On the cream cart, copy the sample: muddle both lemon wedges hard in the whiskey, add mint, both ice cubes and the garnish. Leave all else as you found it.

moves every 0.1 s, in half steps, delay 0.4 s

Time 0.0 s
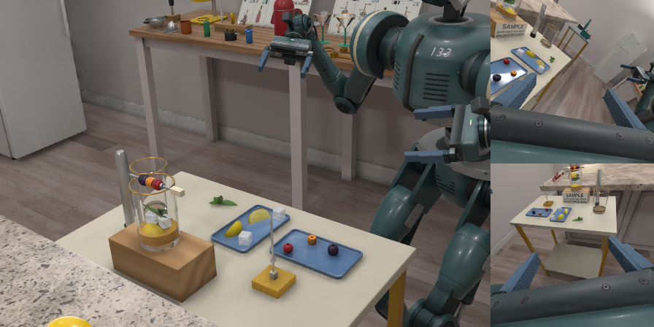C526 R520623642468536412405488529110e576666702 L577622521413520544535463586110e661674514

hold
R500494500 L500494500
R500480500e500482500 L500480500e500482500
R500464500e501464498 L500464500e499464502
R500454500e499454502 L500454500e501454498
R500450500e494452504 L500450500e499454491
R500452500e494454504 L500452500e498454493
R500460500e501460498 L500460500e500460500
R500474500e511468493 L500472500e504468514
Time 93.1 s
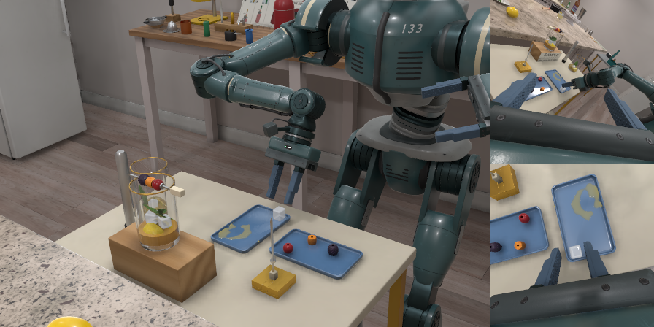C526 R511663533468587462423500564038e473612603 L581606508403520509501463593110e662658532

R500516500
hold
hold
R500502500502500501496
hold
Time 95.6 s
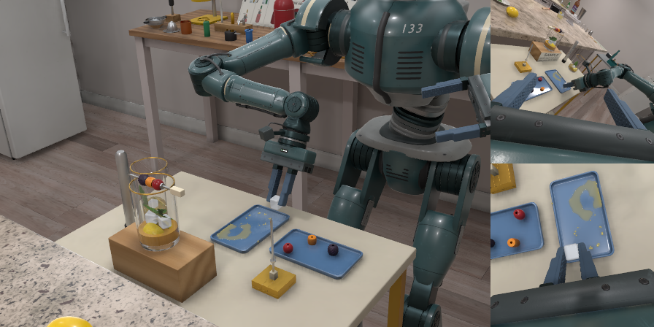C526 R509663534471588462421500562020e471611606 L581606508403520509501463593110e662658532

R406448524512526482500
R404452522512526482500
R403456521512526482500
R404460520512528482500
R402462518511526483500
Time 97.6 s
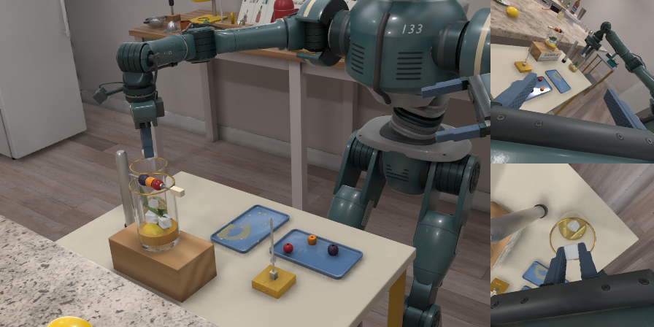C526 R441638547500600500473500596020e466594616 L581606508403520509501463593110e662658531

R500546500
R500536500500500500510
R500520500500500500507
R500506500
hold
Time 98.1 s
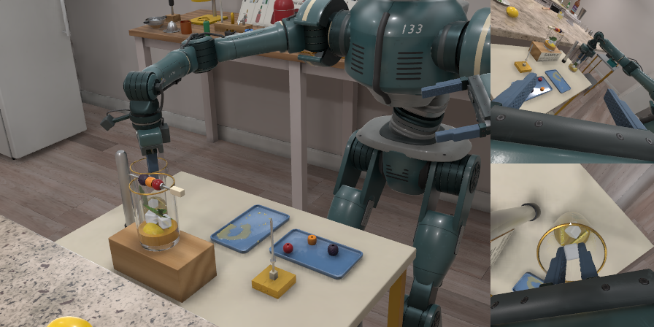C526 R442654548500600500473500596020e466600618 L581606508403520509501463593110e662658531

hold
hold
R500476500
R500448500500500500504
R500422500
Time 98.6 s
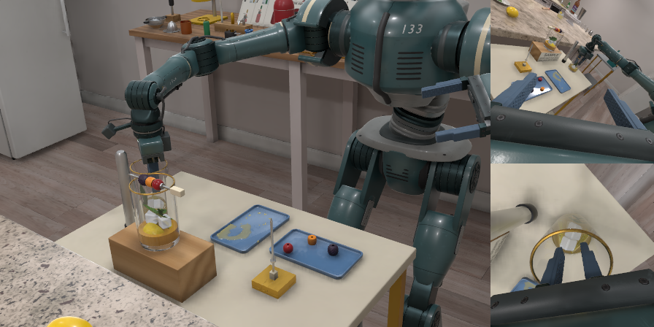C526 R441658548500600500473500596027e466602618 L581606508403520509501463593110e663658531

R508412496499498502500
R537426476493488505500
R569454453492478509500e502482488
R586482439490472512500e504492480
R590500434489470514500e505500478
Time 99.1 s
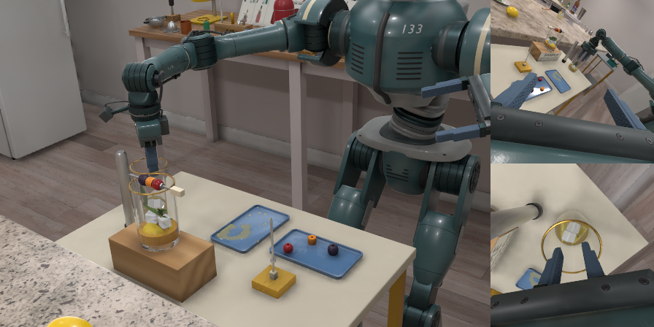C526 R442645548500600500473500596031e466599618 L581606508403520509501463593110e662658531

R592512435487470515500
R590518434487468515500
R587522434487466515500
R586524436486466514500
R586526436486466514500
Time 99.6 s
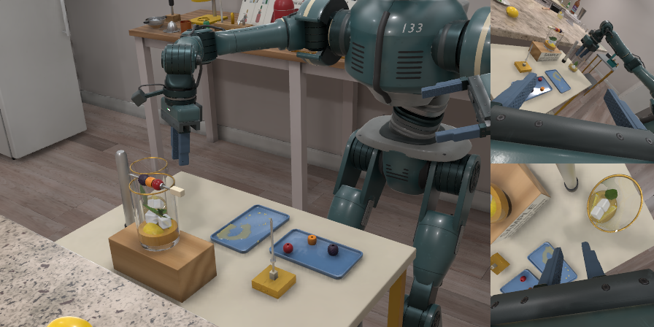C526 R462637534490599490452504588031e467594615 L581606508403520509501462593110e662658532

R586530436487468515500
R587534434487468515500
R587536434486468514500
R585540437486470514500
R582542441489472514500
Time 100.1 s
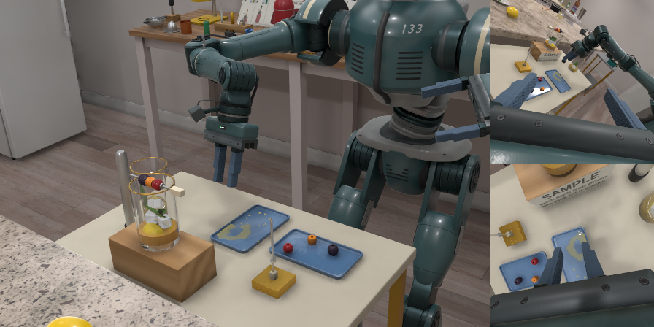C526 R486644517482595473426505568031e470598603 L581606508403520509501463593110e662658531

R565538452491478511500
R542532467494486508500
R520520485
R505506497497498500500
hold
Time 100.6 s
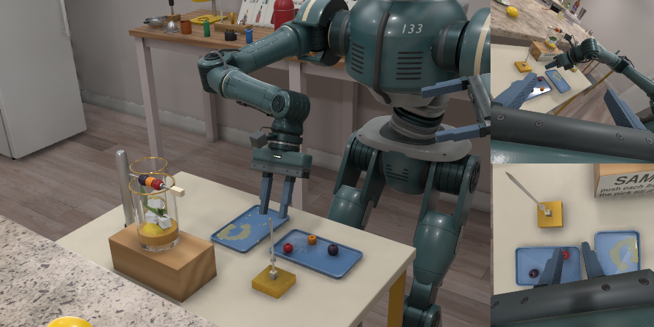C526 R509654500480588457410501544031e479604588 L581606508403520509501463593110e662658531

hold
hold
hold
R503518503
R503534505e502510501
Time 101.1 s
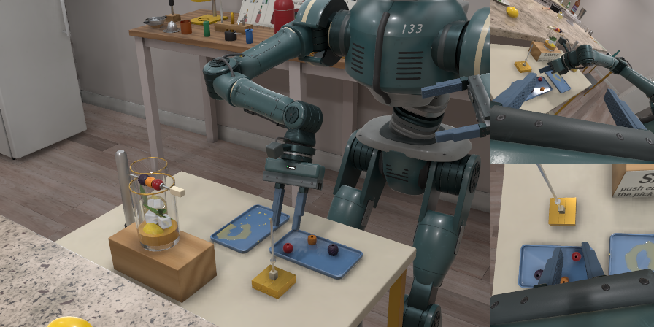C526 R513658497480586454408500540031e482607585 L581606508403520509501463593110e662658531

R505542507
R502540507
R502536504
R500530503
R502526501
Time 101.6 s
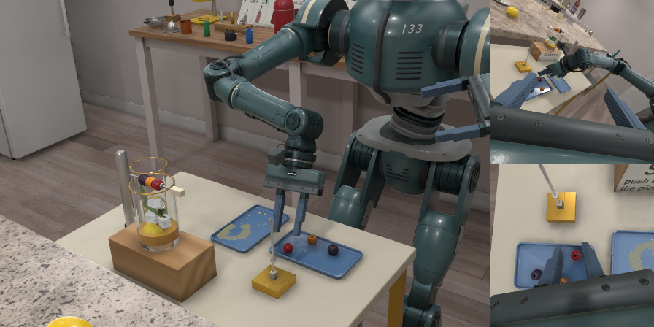C526 R513662498480586454408500540031e482608585 L581606508403520509501463593110e662658531

R500524500
R500514500
hold
R500500500
R500500500500500500484
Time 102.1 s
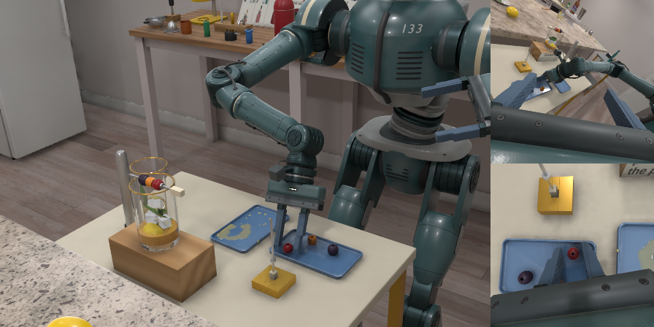C526 R514671499480586454408500540031e483613586 L581606508403520509501463593110e662658532

hold
hold
hold
hold
hold
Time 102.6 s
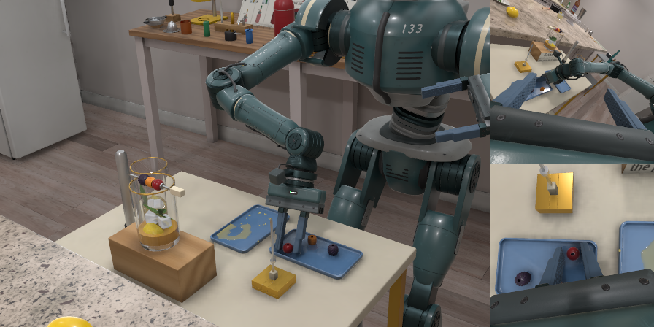C526 R514672499480586454408500540024e483614586 L581606508403520509501463593110e662658532

R500484500
R500466500
R499452494
R497446487
R490436471
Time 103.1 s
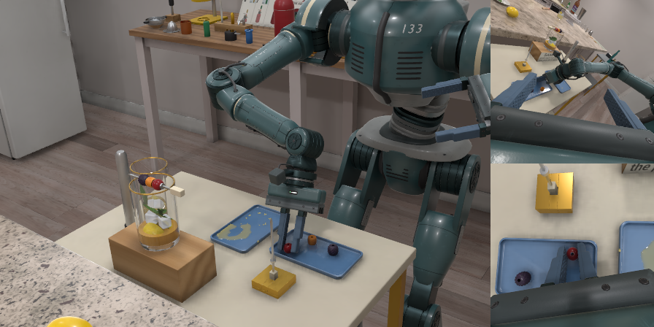C526 R514672499480587454408500540018e483614586 L581606508403520509501463593110e662658532

R484426456
R485422449
R486422450
R486424450
R487426453500500500500
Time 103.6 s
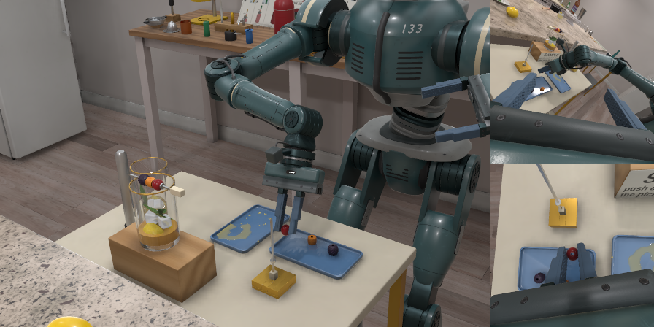C526 R512657495480586454408500540018e483607584 L581606508403520509501463593110e662658532

R489444463
R493462474500500500500
R496482486
hold
hold
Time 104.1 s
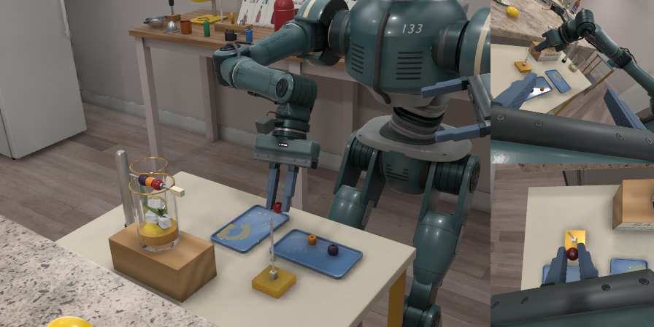C526 R508637481480587454408500540018e489597576 L581606508403520509501463593110e662658532

hold
hold
hold
hold
hold
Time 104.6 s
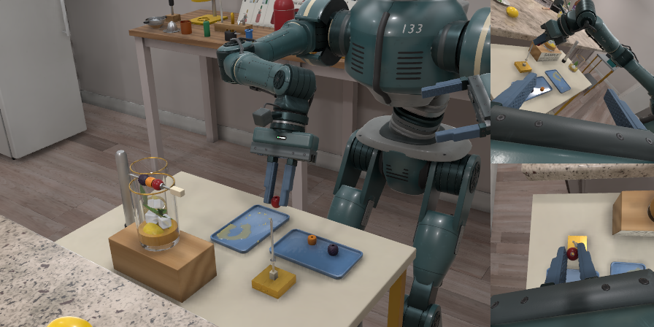C526 R508634479480587454408500540018e491594573 L581606508403520509501463593110e662658532

R493504489
R488508480
R488510477
R491510480
R495512488
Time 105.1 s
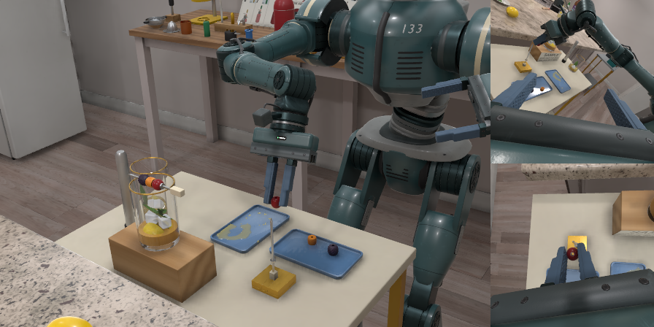C526 R507634478480587454408500540018e491594573 L581606508403520509501463593110e662658532

R499516494
R500518497
R500516500
R499510502
hold
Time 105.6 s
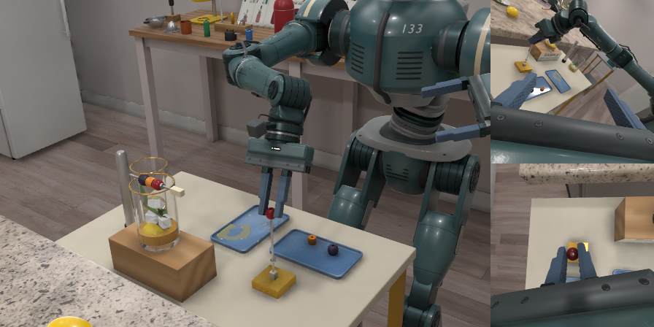C526 R505637474480587454408500540018e495595570 L581606508403520509501463593110e662658532

hold
hold
hold
hold
hold
